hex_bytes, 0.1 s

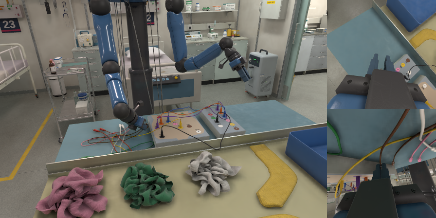R -128 590 1037, 35 73 58, -86 2 50, 5. L 446 376 1165, 48 80 -35, -59 1 -80, 21. Base. Camera 630, -1 42 91, 100 3 0

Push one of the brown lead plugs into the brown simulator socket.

76881178781A88E78EFFF800800800800800800C70800800800
